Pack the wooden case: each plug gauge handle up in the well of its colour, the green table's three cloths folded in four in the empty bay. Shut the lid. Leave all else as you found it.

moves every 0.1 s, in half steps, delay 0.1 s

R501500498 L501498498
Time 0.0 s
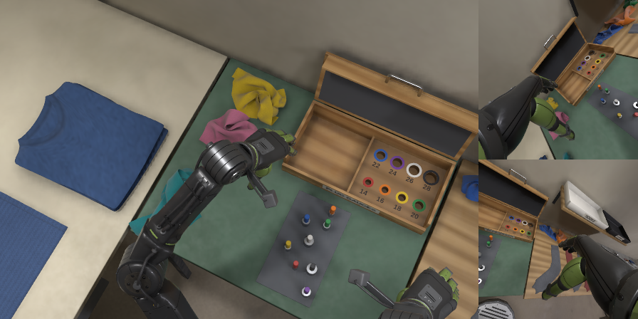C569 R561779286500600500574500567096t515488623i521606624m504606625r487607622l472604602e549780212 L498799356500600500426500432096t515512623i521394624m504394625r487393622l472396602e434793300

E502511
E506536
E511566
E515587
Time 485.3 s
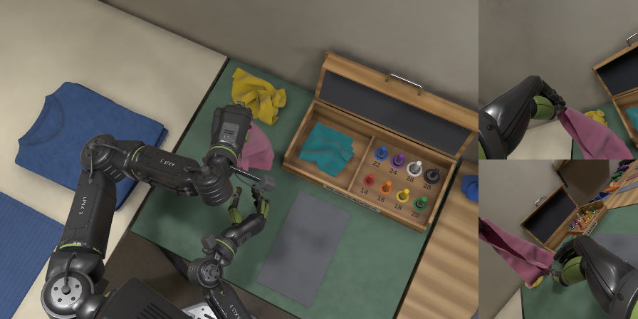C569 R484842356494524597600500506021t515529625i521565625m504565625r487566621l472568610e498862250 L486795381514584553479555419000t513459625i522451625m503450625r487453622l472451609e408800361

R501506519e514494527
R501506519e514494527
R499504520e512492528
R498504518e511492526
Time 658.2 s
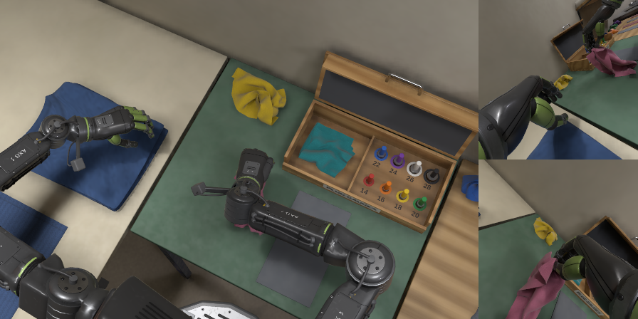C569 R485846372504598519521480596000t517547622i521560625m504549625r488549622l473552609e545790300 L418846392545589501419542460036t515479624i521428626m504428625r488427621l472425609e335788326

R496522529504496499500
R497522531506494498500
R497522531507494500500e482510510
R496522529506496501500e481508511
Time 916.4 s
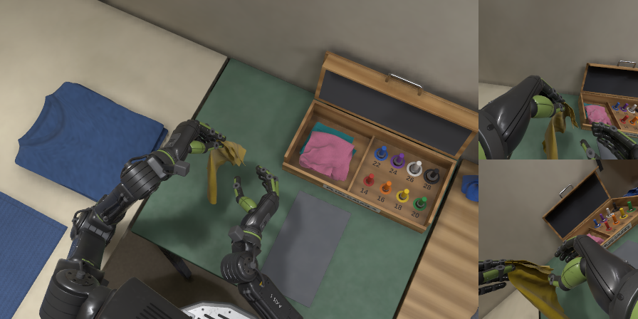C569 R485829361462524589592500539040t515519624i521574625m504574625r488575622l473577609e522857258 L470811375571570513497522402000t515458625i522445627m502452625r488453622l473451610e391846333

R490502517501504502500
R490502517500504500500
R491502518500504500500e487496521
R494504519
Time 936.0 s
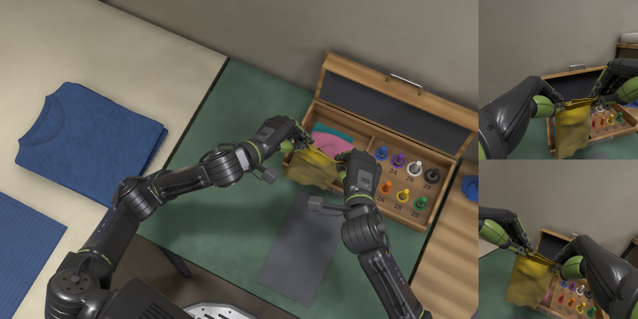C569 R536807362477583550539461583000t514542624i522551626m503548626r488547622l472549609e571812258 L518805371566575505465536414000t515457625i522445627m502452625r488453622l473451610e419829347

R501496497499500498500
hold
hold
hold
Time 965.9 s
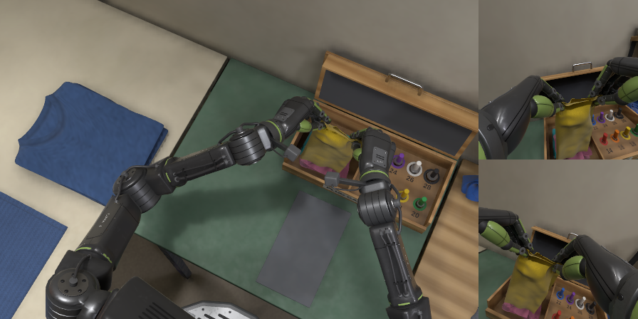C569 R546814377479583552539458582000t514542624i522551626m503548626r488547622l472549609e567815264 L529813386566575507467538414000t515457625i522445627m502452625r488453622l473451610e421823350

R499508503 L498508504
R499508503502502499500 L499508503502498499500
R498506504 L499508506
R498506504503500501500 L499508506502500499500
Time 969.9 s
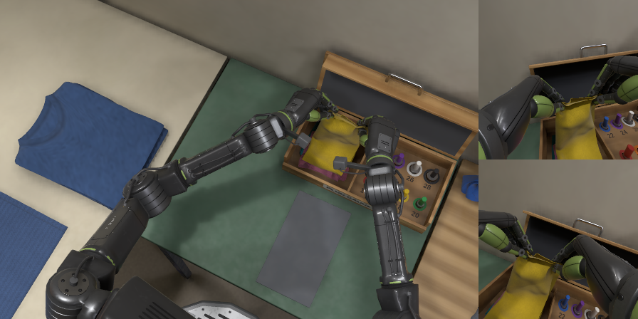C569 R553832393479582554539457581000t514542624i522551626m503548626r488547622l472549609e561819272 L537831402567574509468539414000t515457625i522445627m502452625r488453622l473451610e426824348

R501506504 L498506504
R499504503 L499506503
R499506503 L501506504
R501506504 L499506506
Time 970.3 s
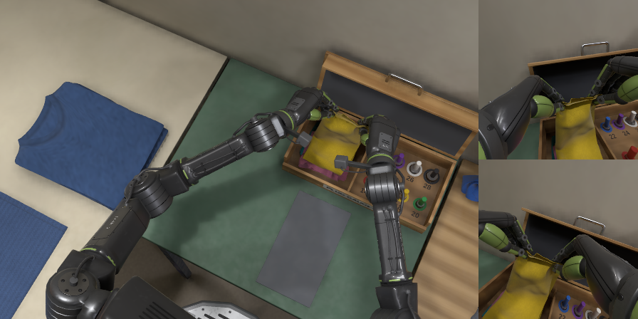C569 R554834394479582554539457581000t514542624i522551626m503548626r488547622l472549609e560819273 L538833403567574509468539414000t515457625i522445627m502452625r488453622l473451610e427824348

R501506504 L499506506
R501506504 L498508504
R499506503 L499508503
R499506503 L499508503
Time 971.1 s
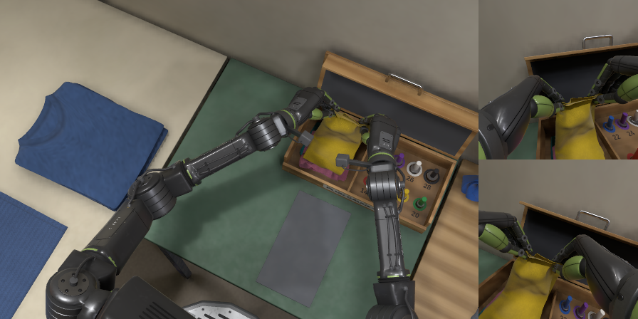C569 R555838397479582554539457581000t514542624i522551626m503548626r488547622l472549609e558820275 L539837405567574509468539414000t515457625i522445627m502452625r488453622l473451610e429824347

R498508501 L498508501
R500508500 L498508501
R500506500 L498508501
R500506500 L498508501
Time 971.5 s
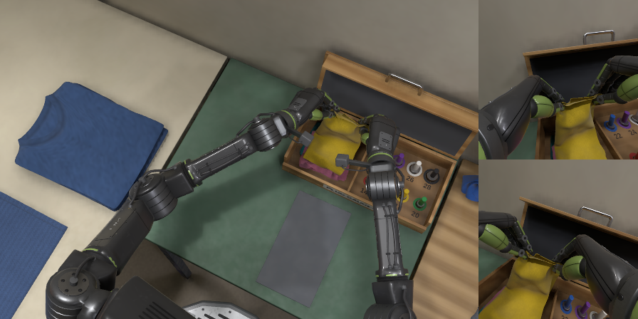C569 R555841397479582554539457581000t514542624i522551626m503548626r488547622l472549609e558820275 L539839406567574509468539414000t515457625i522445627m502452625r488453622l473451610e430824347

R498508501 L497508502
R498508501 L497508502
R498504501 L498506501
R498502501 L498504501
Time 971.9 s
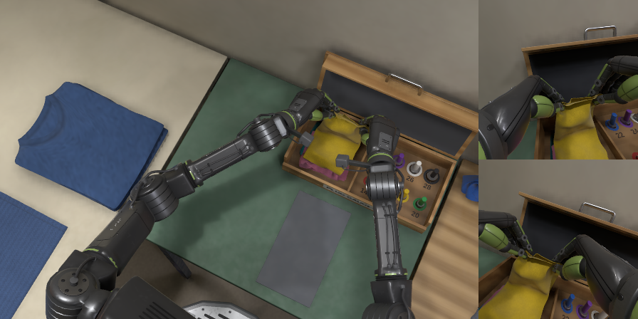C569 R556843398479582554539457581000t514542624i522551626m503548626r488547622l472549609e557821276 L540842407567574509468539414000t515457625i522445627m502452625r488453622l473451610e431825346

R499500498
R498498497 L496498498
hold
hold
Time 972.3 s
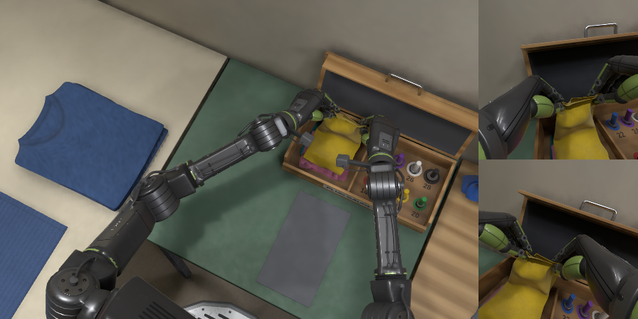C569 R556844398479582554539457581000t514542624i522551626m503548626r488547622l472549609e557821276 L540843407567574509468539414000t515457625i522445627m502452625r488453622l473451610e431825346

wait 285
R495494496 L496494498
R494490495 L495490496
R495486493 L494486495
R496482491 L494484492
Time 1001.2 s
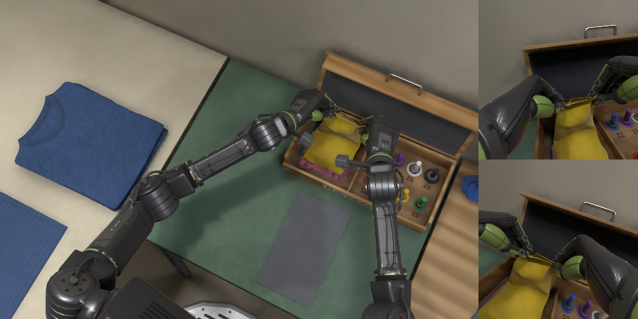C569 R556843398479582554539457581000t514542624i522551626m503548626r488547622l472549609e557821276 L540842407567574509468539414000t515457625i522444627m502452625r488453622l473451610e431825346

R493478490 L493480490
R492478488501502497500 L492478488500498500500
R492478488 L492478488
R494478487500500500500 L492478488
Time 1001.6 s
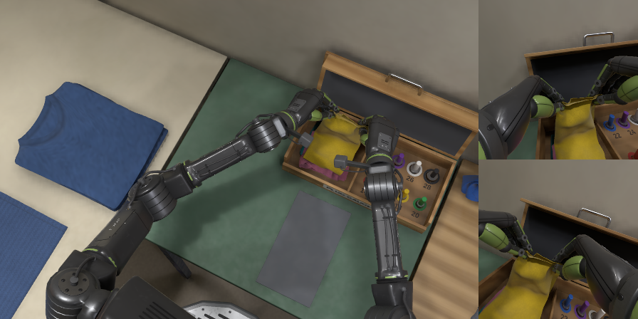C569 R555839396481582554539456581000t514542624i522551626m503548626r488547622l472549609e558821275 L539838405567574510469539414000t515457625i522444627m502452625r488453622l473451610e429825346

R493478486 L492478488e493492507
R491476487 L492480488
R491478487 L492478488
R491478487 L491478487
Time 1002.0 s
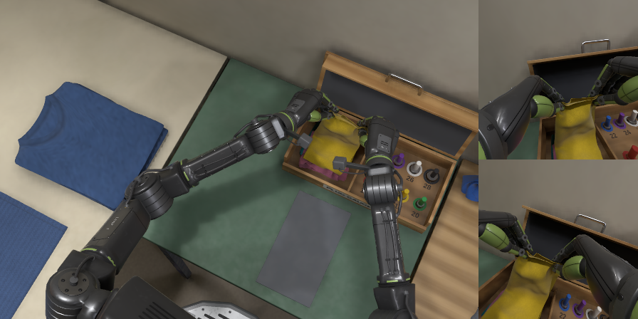C569 R553835394480582554540456581000t514542624i522551626m503548626r488547622l472549609e559820273 L537834403567574510469539414000t515457625i522444627m502452625r488453622l473451610e427825347

R493480486 L491478487
R491480487 L491480487
R491480487 L491480487
R491478487 L491480487
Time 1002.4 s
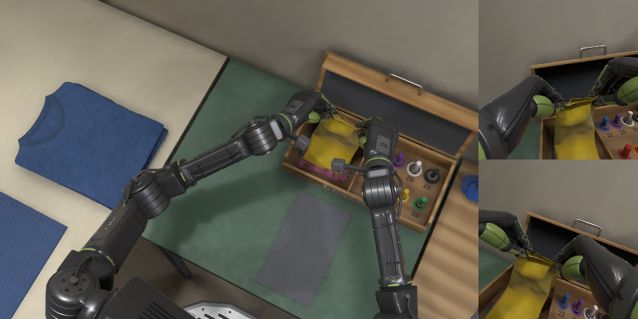C569 R552831391480582554540456581000t514542624i522551626m503548626r488547622l472549609e561820271 L536830400567574510469539413000t515457625i522444627m502452625r488453622l473451610e426825348

R491478484 L492480488
R491478484 L493480486
R491482487 L493480486
R490482485e509490496 L491480487
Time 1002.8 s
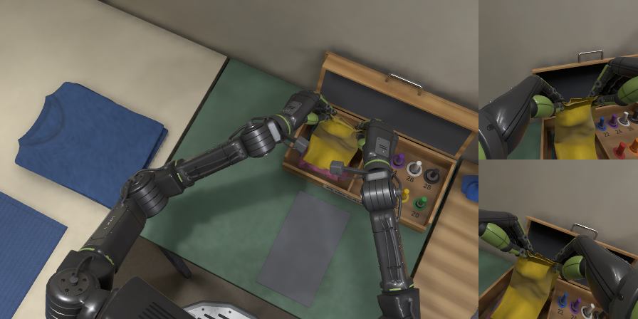C569 R551827388480582554540456581000t514542624i522551626m503548626r488547622l472549609e562819269 L535826397567574510469539414000t515457625i522444627m502452625r488453622l473451610e424825348

R490480485 L490480485
R491480484 L490480485
R490480485 L490482485
R491482484 L491482484
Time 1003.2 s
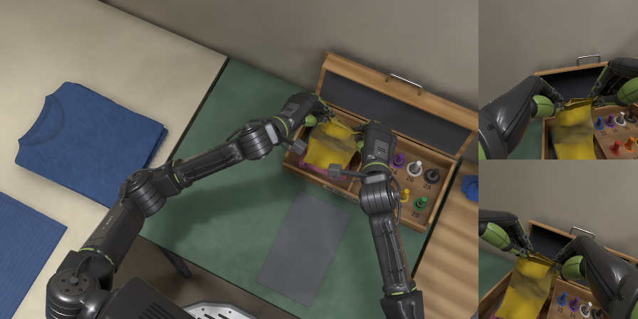C569 R549823385480582554540456581000t514542624i522551626m503548626r488547622l472549609e564818268 L533822394567574510469539414000t515457625i522444627m502452625r488453622l473451610e423825349

R490482482 L491482484
R489482483 L490482485
R490482485 L490482485
R490480485 L490482485
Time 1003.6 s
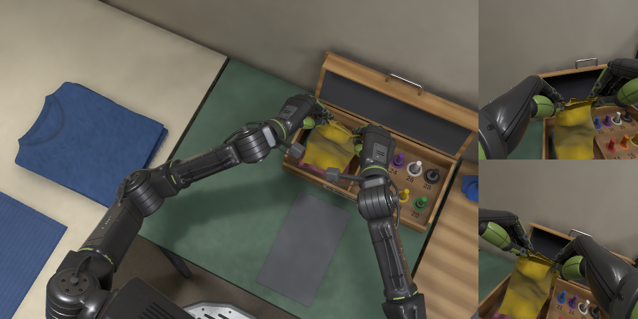C569 R548820382480582554540456581000t514542624i522551626m503548626r488547622l472549609e565817266 L532819391567574510469539413000t515457625i522444627m502452625r488453622l473451610e422825349

R491480484 L491482484e495492506
R490482482 L491482484
R489482483 L491482484
R489484483 L490482485
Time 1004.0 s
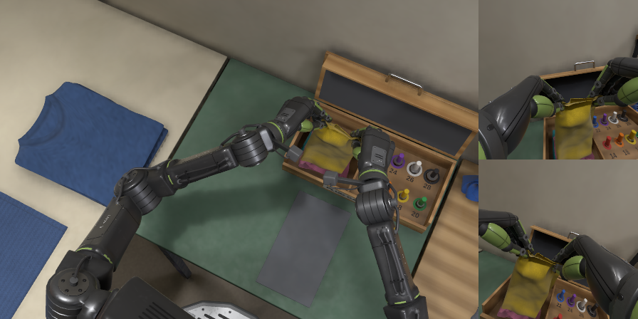C569 R546816379480582554539456581000t514542624i522551626m503548626r488547622l472549609e566816265 L530816388567574509469539413000t515457625i522444627m502452625r488453622l473451610e421824350

R489482483 L489482483
R490482482 L489482483
R490482482 L490482485
R490484485 L491482484
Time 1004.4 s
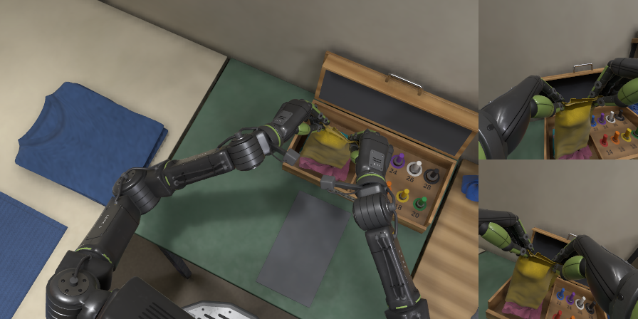C569 R544813376480582554539456581000t514542624i522551626m503548626r488547622l472549609e567816263 L528812385567574509469539413000t515457625i522444627m502452625r488453622l473451610e420824350

R490484485 L491484484
R491486487 L491486487
R493490490 L493488490
R495492493 L495492493
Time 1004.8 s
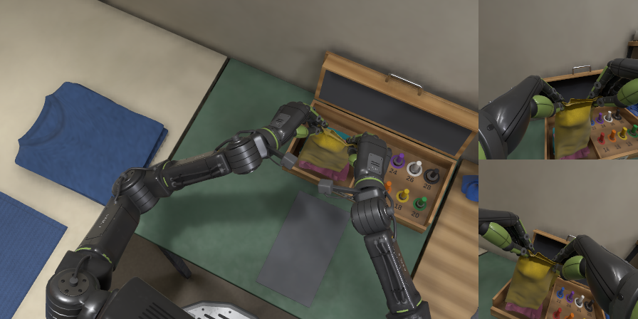C569 R543811373480582554539456581000t514542624i522551626m503548626r488547622l472549609e568815262 L527809382567574510469539413000t515457625i522444627m502452625r488453622l473451610e420824350

R497494495 L497496495
hold
hold
hold
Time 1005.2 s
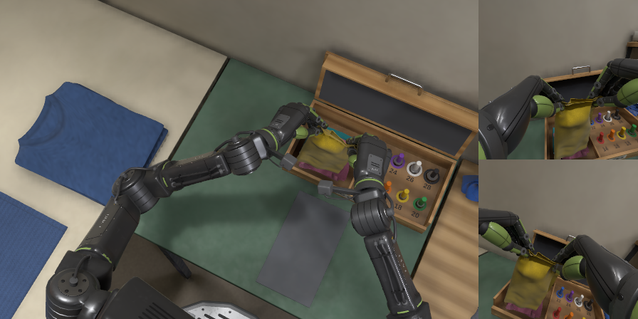C569 R543810372480582554539456581000t514542624i522551626m503548626r488547622l472549609e568814262 L527809381567574509469539413000t515457625i522444627m502452625r488453622l473451610e420824350

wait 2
R494496499 L493496500
R493496500
L496498501
hold
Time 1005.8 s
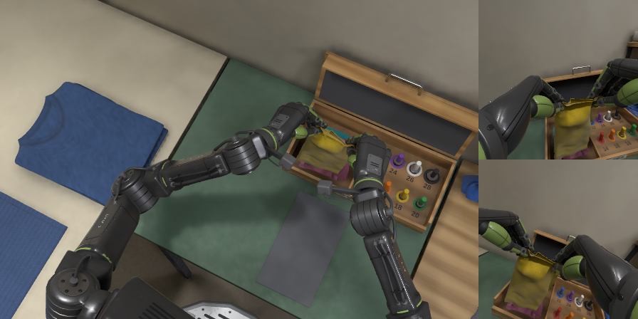C569 R542810372480582554539456581000t514542624i522551626m503548626r488547622l472549609e568815262 L526809381567574509469539413000t515457625i522444627m502452625r488453622l473451610e420824350

hold
hold
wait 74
R497496495 L495498496
R494496492 L494496492
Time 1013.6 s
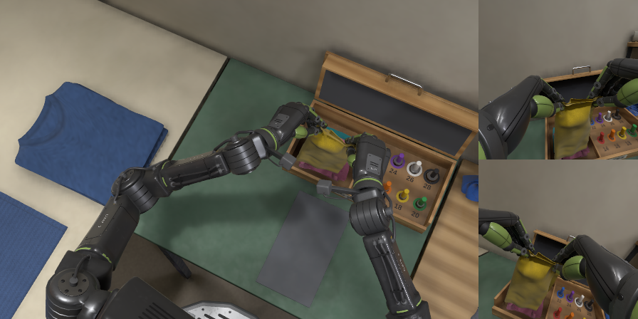C569 R542810373480582554539456581000t514542624i522551626m503548626r488547622l472549609e568815262 L527809381567574509469539413000t515456625i522444627m502452625r488453622l473451610e420824350

R494496487 L494496487
R493496483 L491496484
R492496481 L489496481
R491496480 L489496481
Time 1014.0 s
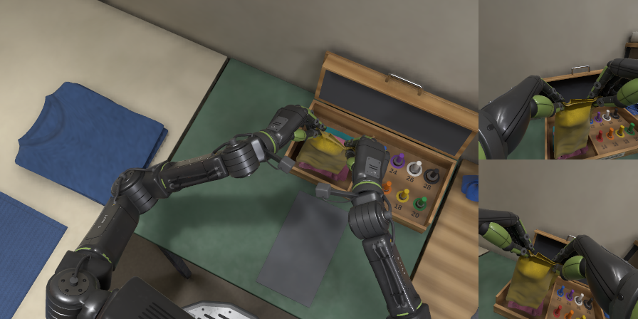C569 R541810370480582554539456581000t514542624i522551626m503548626r488547622l472549609e568815260 L526809379567574509469539414000t515456625i522444627m502452625r488453622l473451610e419825350

R490496478 L491496480
R490496478 L490496478501502502500
R490496478500498500500 L490496478
R490496478 L488496479
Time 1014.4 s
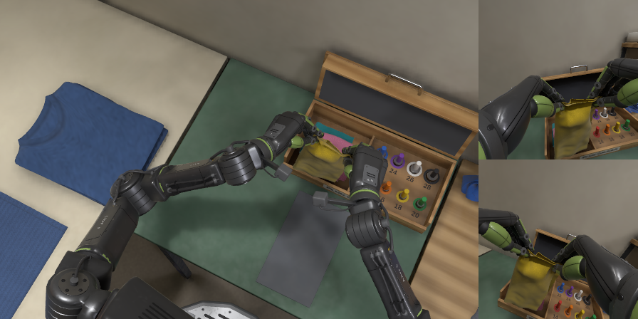C569 R540809366480582554539456581000t514542624i522551626m503548626r488547622l472549609e569815258 L524808375566574509468539414000t515456625i522444627m502452625r488453622l473451610e418826350

R490498478 L488498479
R490498478 L488498479
R488500479 L489500481
R488502479 L489502481e493502500
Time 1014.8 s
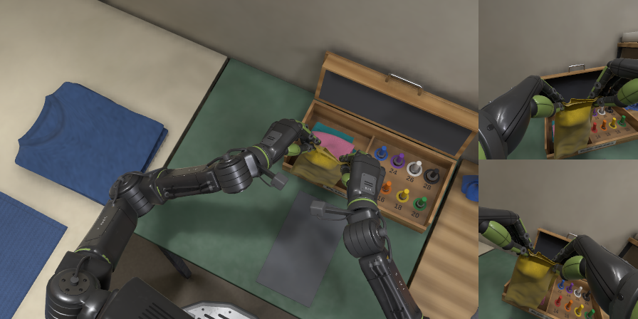C569 R538809361480582554539456581000t514542624i522551626m503548626r488547622l472549609e570815254 L522808370566574509468540414000t515457625i522444627m502452625r488453622l473451610e418827349

R489502481 L488504479
R488502482 L486502480
R486504480 L489504481
R489506481 L489506481
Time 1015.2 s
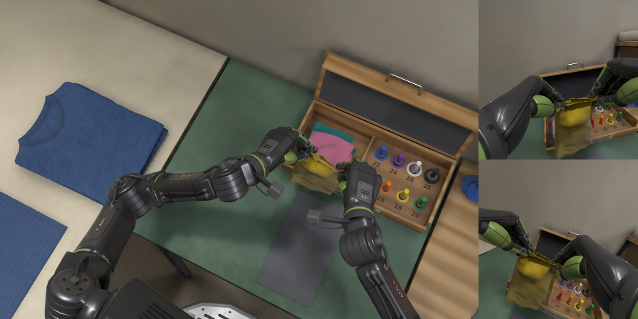C569 R536810357480582554539456581000t514542624i522551626m503548626r488547622l472549609e571816251 L520809366566574509468539414000t515456625i522444627m502452625r488453622l473451610e416828348

R490510482e504498485 L490510482
R490512485 L490512485
R492516488 L492516488
R495518493 L494518495
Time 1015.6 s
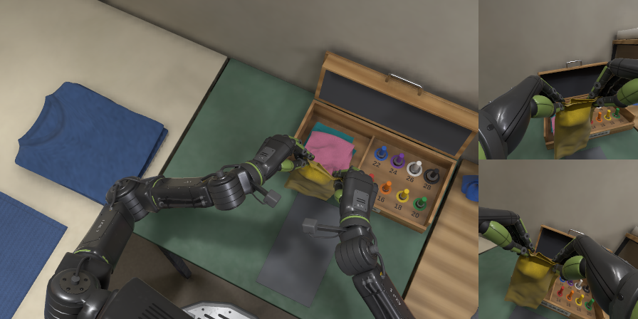C569 R534813354480582554539456581000t514542624i522551626m503548626r488547622l472549609e571816248 L518811363566574509468539414000t515456625i522444627m502452625r488453622l473451610e415831347

R495518496 L495520496
R496518498 L496520498
R498518501 L498518501
R502518506 L500516507
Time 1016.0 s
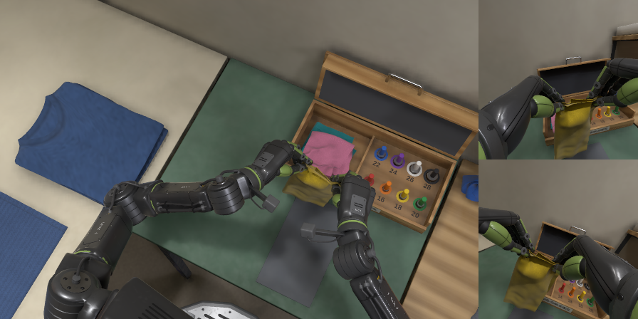C569 R534817353480582554539456581000t514542624i522551626m503548626r488547622l472549609e571818246 L518816362566574509468539414000t515456625i522444627m502452625r488453622l473451610e413834345

R503512512 L502514513
R506506515 L504510517
R507502517 L504504517
R505500518 L507500517e502490506
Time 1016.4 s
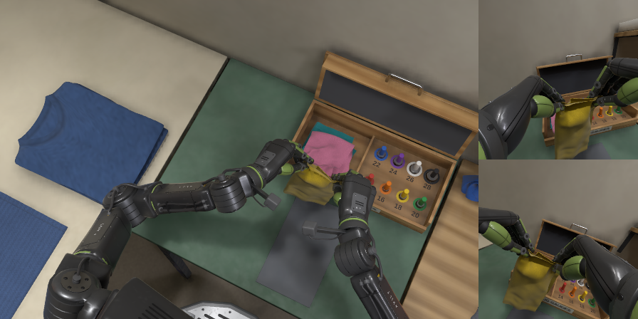C569 R535821355480582554539456581000t514542624i522551626m503548626r488547622l472549609e570820246 L519820364566574509468539414000t515456625i522444627m502452625r488453622l473451610e412834345

R505500518 L507500517
R507500517 L505500518
R507500517 L505498518
R507498517 L506498520
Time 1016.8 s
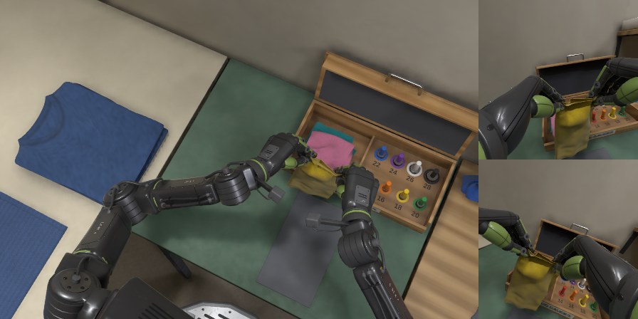C569 R537821360480582554539456581000t514542624i522551626m503548626r488547622l472549609e569820249 L521820368566574509468539414000t515456625i522444627m502452625r488453622l473451610e413833346

R507496517 L506498520
R508496519 L505498518
R507496517 L505498518
R507498517 L505498518
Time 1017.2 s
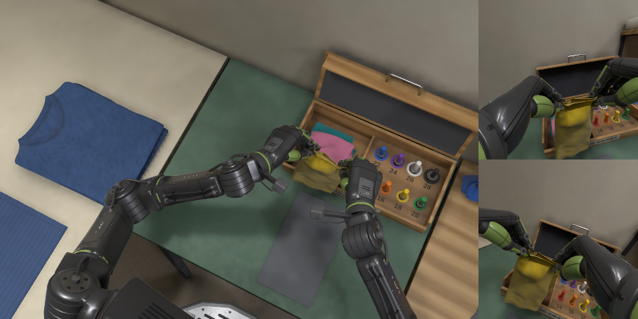C569 R540821364480582554539456581000t514542624i522551626m503548626r488547622l472549609e569820252 L523820373566574509468539414000t515456625i522444627m502452625r488453622l473451610e414832346

R507496517 L507496517
R507496517 L507496517
R506498515 L504498517
R505498514 L503498515
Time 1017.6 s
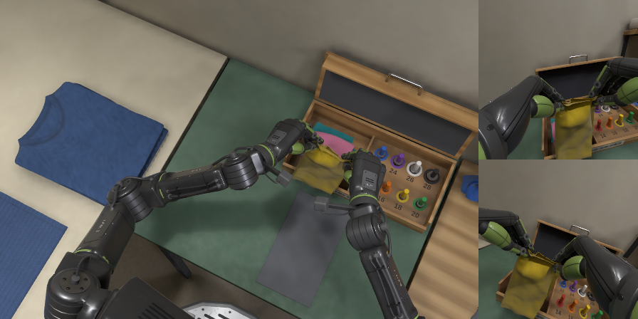C569 R542821368480582554539456581000t514542624i522551626m503548626r488547622l472549609e568819255 L525820377566574509468539414000t515456625i522444627m502452625r488453622l473451610e416830347

R502496511 L502496511
R502496506 L502498506
L498498501
hold
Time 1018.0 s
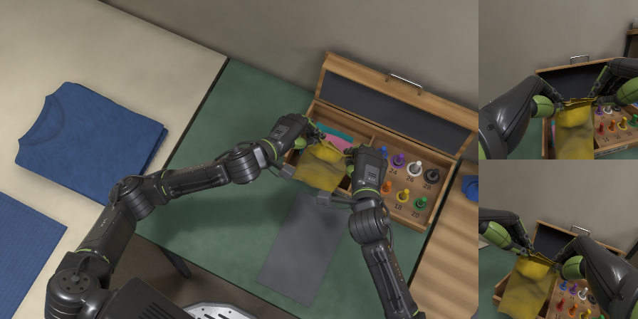C569 R543821371480582554539456581000t514542624i522551626m503548626r488547622l472549609e567819257 L527820380566574509468539414000t515456625i522444627m502452625r488453622l473451610e417829347

R496496498
hold
hold
hold
L497498499
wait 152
R498498501 L498498501
R499498503 L498498504
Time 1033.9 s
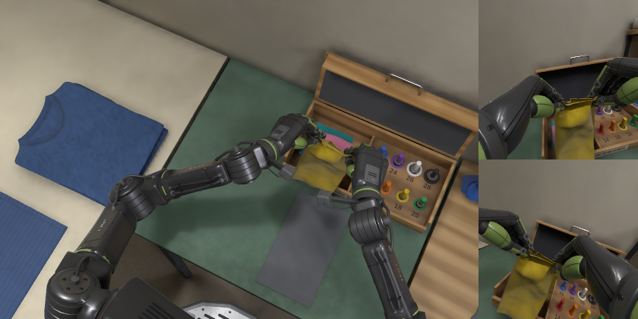C569 R543821371480582554539456581000t514542624i522551626m503548626r488547622l472549609e567819257 L527820380566574509468539414000t515456625i522444627m502452625r488453622l473451610e417829347

R501498504 L500500507
R501500509 L501500509
R502500511 L502500511
R503500512 L502500513
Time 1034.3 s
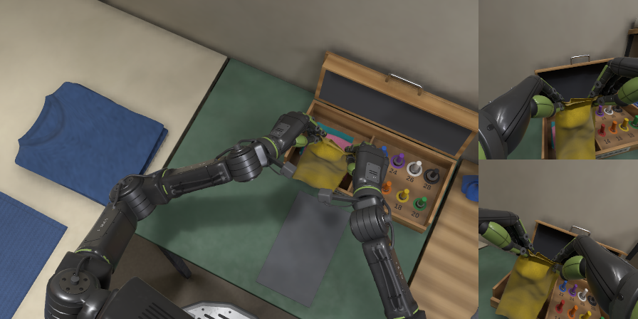C569 R544822372480582554539456581000t514542624i522551626m503548626r488547622l472549609e567819258 L528821381566574509468539414000t515456625i522444627m502452625r488453622l473451610e417829348

R503500512 L502502513
R505500511 L503502512501498497500e503494505
R505500511 L503502512e503494505
R503500512 L502502511e506496501
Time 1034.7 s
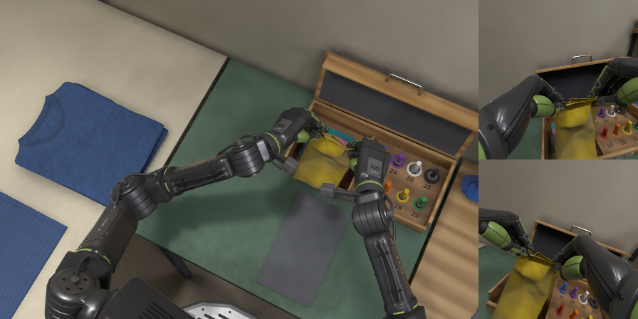C569 R545823375480582554539456581000t514542624i522551626m503548626r488547622l472549609e566819260 L529821384567574509468539414000t515456625i522444627m502452625r488453622l473451610e418828348

R503500512 L502502511500500500500
R504502509 L503504512
R503504508 L502502511
R503502508 L501502509
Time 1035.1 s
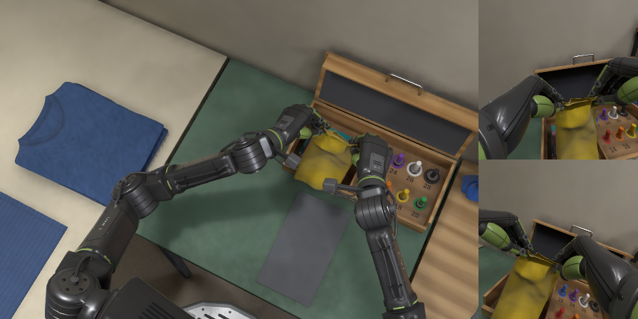C569 R546823378480582554539456581000t514542624i522551626m503548626r488547622l472549609e566819262 L530822387567574509469539414000t515456625i522444627m502452625r488453622l473451610e419827348

R502500506 L500502507
R499500503
hold
L497498499
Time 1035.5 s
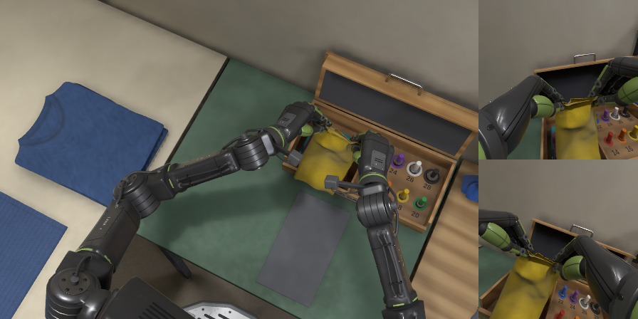C569 R547824380480582554539456581000t514542624i522551626m503548626r488547622l472549609e565819263 L531823389567574509469539414000t515456625i522444627m502452625r488453622l473451610e420827348

hold
hold
hold
hold
R497496499
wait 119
R497494495 L495494496
R495490493 L494490495
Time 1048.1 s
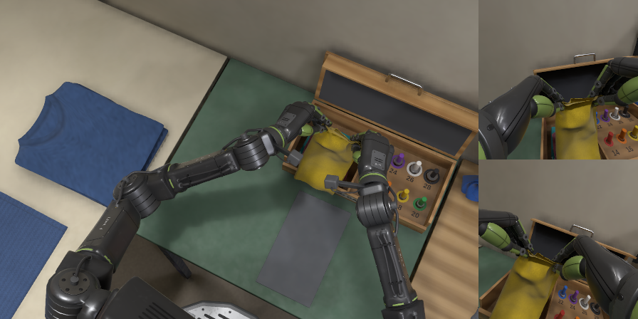C569 R547824380480582554539456581000t514542624i522551626m503548626r488547622l472549609e565819263 L531823389567574509469540414000t515456625i522444627m502452625r488453622l473451610e420827348

R493486490 L492486491
R491482487 L492482488
R491478484 L491478487
R491474484 L491476484
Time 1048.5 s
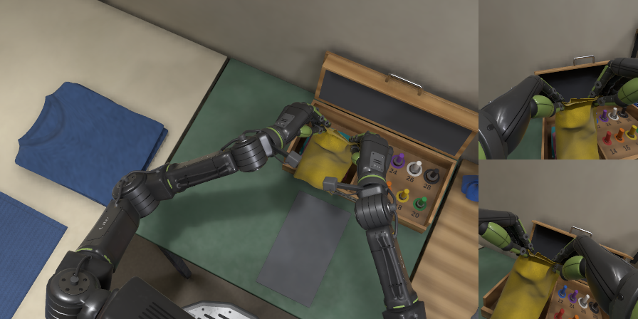C569 R546822378480582554539456581000t514542624i522551626m503548626r488547622l472549609e566819262 L530821387567574510469540414000t515456625i522444627m502452625r488453622l473451610e419827349

R490474482e509486496 L490476482
R489476481 L489476481
R487480477 L488480479
R486484476 L487484477
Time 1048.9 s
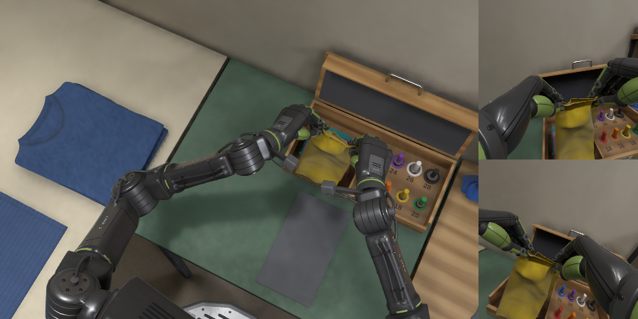C569 R544817374480582554539456581000t514542624i522551626m503548626r488547622l472549609e568817261 L528816383567574510469540414000t515456625i522444627m502452625r488453622l473451610e419826349

R486488476 L486486476
R486490476 L486488476
R485490474498500501500 L486490476
R485490474 L485492474
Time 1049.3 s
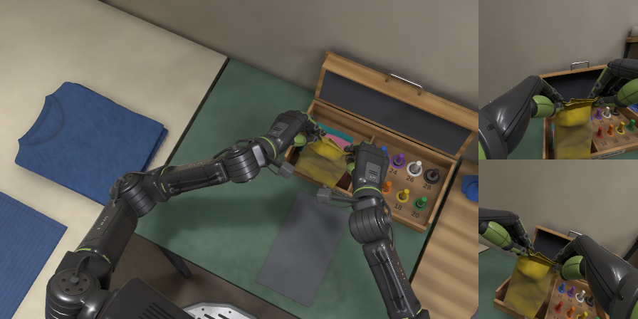C569 R542815369480582554539456581000t514542624i522551626m503548626r488547622l472549609e569816258 L526814378567574510469540414000t515456625i522444627m502452625r488453622l473451610e418827349

R485490474500500500500 L485492474e491496504
R486490476 L486490476e492496503
R486492476 L486490476501502502500
R485494474 L485494474
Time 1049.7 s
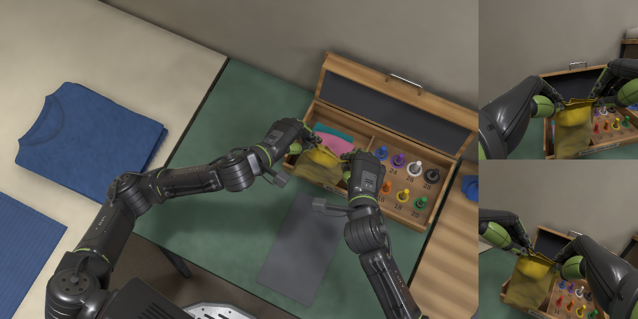C569 R539813364480582554539456581000t514542624i522551626m503548626r488547622l472549609e570816255 L523812373567574510469540414000t515456625i522444627m502452625r488453622l473451610e416827349

R485496471 L486498473
R485498471 L486498473
R485500474 L485500474
R485500474 L485502474
